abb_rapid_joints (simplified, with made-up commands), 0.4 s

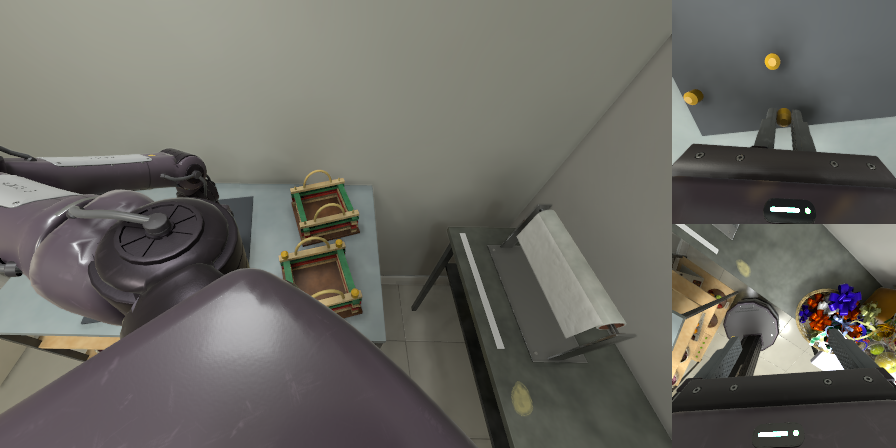R joints 1 138 13 118 -73 47 131, 380 -341 415, 0 0 -100, 0 -100 0, 110. L joints 84 126 -118 105 -56 -5 24, 133 575 57, 1 0 -100, 69 73 1, 17. Torso joints 810. Base. Head 50 52. Camera 100 60 695, 40 47 -79, 77 -64 0
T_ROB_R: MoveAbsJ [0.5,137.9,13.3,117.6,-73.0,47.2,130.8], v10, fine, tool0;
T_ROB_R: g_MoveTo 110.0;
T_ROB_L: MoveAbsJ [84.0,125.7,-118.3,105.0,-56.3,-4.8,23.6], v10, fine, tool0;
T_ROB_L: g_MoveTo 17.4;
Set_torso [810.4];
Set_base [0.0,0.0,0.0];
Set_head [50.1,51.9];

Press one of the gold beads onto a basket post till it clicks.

T_ROB_R: MoveAbsJ [0.3,137.9,13.3,117.6,-72.8,47.1,130.9], v10, fine, tool0;
T_ROB_L: MoveAbsJ [85.7,116.8,-106.3,104.9,-69.6,-3.4,33.8], v300, fine, tool0;
T_ROB_L: g_MoveTo 0.0;
Set_torso [811.4];
Set_base [0.0,0.1,0.0];
Set_head [50.0,51.9];
